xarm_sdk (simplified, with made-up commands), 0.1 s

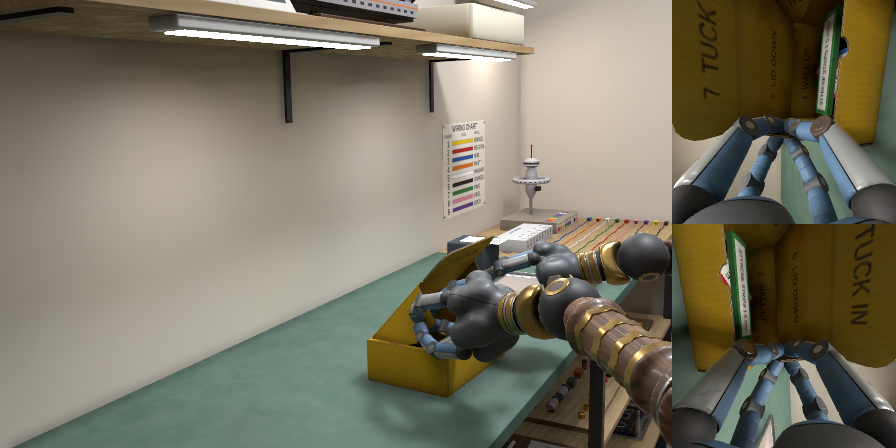R 656 -109 118, 92 28 -27, 39 -70 60, 6, tips 0 -13 178, 13 -1 178, -1 12 178, -13 1 178. L 655 104 121, 92 -29 -27, -40 -70 -60, 6, tips 0 13 178, 13 1 178, 0 -13 178, -13 -2 178. Base. Camera 104 1088 472, 58 -79 -17, -81 -59 -3
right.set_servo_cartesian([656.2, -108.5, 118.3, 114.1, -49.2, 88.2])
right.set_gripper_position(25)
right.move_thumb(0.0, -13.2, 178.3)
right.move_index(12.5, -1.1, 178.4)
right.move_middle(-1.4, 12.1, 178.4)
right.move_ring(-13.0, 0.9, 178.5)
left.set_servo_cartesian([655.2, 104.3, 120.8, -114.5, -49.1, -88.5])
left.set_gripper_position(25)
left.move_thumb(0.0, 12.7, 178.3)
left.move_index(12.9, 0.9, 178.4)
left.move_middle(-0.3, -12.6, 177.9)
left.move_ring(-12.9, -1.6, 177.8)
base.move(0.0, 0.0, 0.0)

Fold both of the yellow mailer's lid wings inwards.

right.set_servo_cartesian([656.3, -106.6, 115.8, 114.4, -49.1, 88.8])
right.set_gripper_position(0)
right.move_thumb(-1.0, -7.7, 175.3)
right.move_index(5.1, 4.4, 173.9)
right.move_middle(3.2, 4.6, 173.8)
right.move_ring(-3.9, -4.9, 173.4)
left.set_servo_cartesian([655.6, 103.1, 117.2, -115.0, -49.0, -88.6])
left.set_gripper_position(0)
left.move_thumb(0.0, 6.1, 174.6)
left.move_index(0.9, -6.0, 171.4)
left.move_middle(4.5, -3.4, 172.8)
left.move_ring(-3.0, 6.5, 172.5)
base.move(0.0, 0.1, 0.0)
